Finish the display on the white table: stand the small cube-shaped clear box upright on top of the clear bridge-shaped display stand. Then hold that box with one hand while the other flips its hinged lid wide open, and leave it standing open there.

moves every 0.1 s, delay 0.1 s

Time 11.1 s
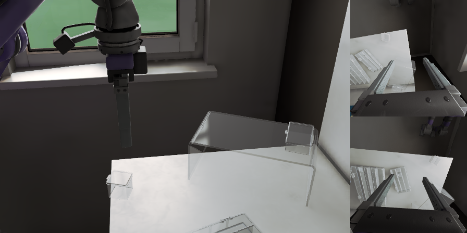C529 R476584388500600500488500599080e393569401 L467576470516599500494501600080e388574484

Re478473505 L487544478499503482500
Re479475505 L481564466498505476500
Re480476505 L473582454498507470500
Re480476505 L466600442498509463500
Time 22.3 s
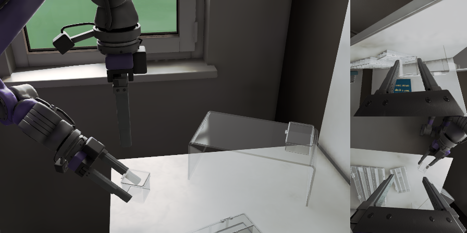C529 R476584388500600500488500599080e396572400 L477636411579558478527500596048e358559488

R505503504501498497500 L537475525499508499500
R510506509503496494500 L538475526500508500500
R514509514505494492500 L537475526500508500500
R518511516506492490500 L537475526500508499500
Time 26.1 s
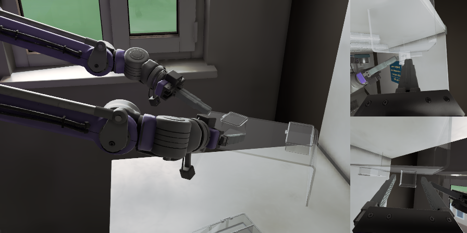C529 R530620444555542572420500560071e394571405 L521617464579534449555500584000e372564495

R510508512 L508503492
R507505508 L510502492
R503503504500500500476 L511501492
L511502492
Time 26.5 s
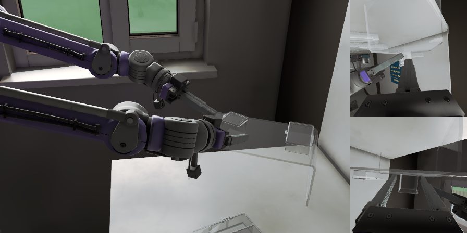C529 R534623449555542572420500560061e398574406 L525618460579534449555500584000e375566495

L511502492
L510500492
L509500493
R500500500500500500495 L506500495
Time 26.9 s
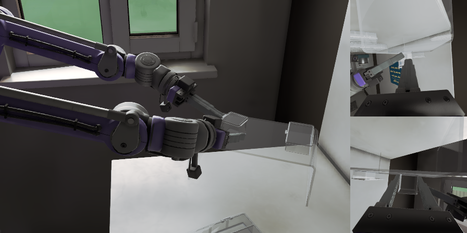C529 R534623449555542572420500560049e398574406 L529618457579534449555500584000e380568494

L504498498
L502495499
L501493499
L500490499
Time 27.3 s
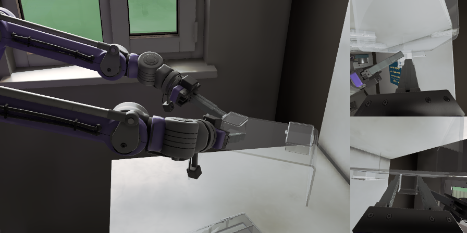C529 R534623449555542572420500560048e398574406 L531617456579534449555500584000e381569493

L502487498
L504485497
R500500500499500500500 L508486494
R500500500 L511488492
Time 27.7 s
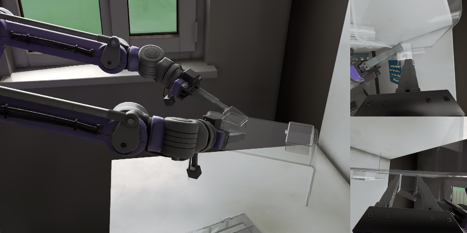C529 R534623449555542572420500560048e398574406 L532611455579534449555500584000e381569493

L514491489
L517495487
L519499486
L518501486
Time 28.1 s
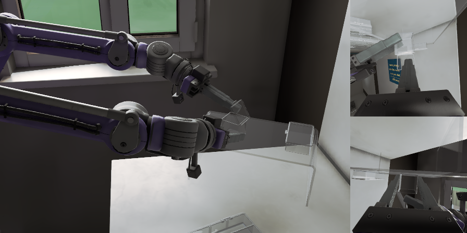C529 R534623449555542572420500560048e398574406 L539608450579534449555500584000e385572492

L515503488
L513505491
L510507494
L507507495
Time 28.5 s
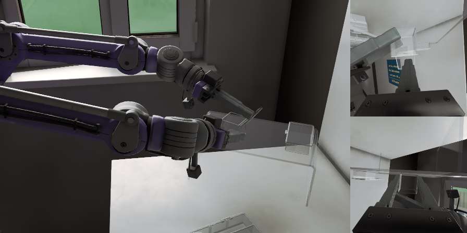C529 R534623449555542572420500560048e398574406 L545610445579534449555500584000e392578489

L503505497
hold
hold
hold
R500500500500500500518 L495494504
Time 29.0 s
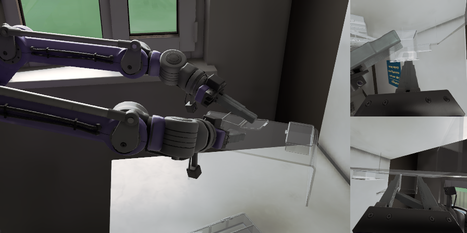C529 R534623449555542572420500560048e398574406 L546612444579534449555500584000e394580489

L488487509500500500507
L480483515
R499499499500500500520 L474482519500500500518
R493498491 L470483523
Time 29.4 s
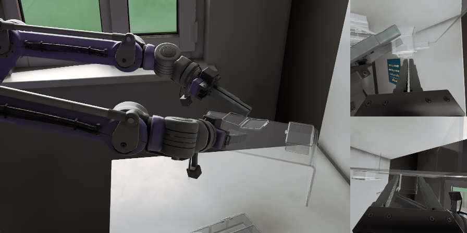C529 R534623449555542572420500560064e398574406 L541607448579534449555500584004e389575490

R487495482500500500505 L468484524500500500529
R480488474 L467485525
R476481469500500500504 L467487525500500500538
R476477468 L469489523
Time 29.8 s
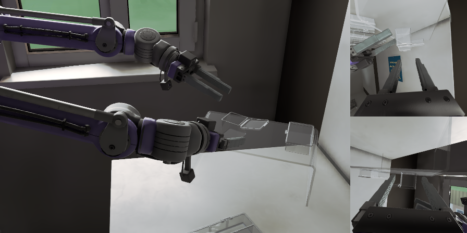C529 R529621442555542572420500560074e393570405 L528600458579534449554500584046e375566494

R478476471 L473491520500500500519
R484481478 L480494516
R490487486 L487496511
R495494494 L494498505
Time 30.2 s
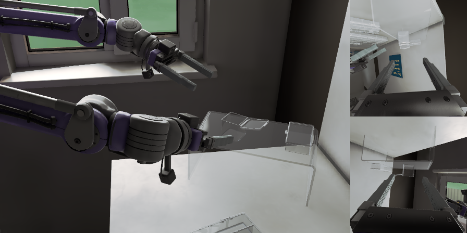C529 R519611429555542572420500561078e385565403 L516596467579534449554500584080e363560496

R499498498
hold
hold
hold
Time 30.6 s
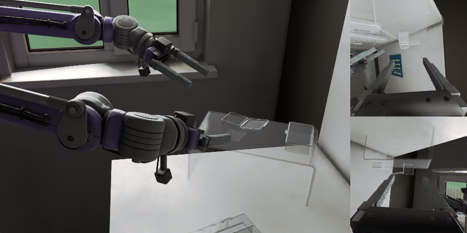C529 R518610428555542572420500560078e383564403 L514595468579534449554500584080e362560496

hold
R500500500
L500500500
hold
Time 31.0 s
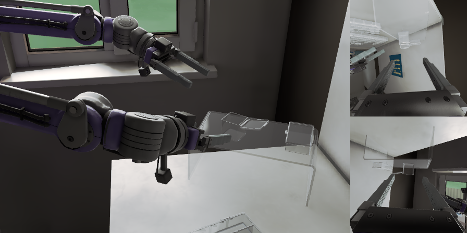C529 R518610428555542572420500560078e383564403 L514595468579534449554500584080e362560496

hold
hold
hold
hold
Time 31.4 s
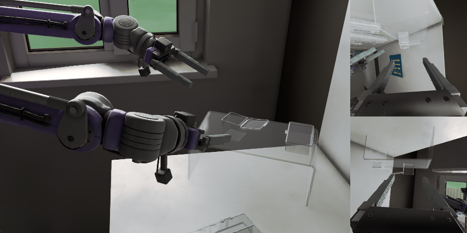C529 R518610428555542572420500560078e383564403 L514595468579534449554500584080e362560496

done
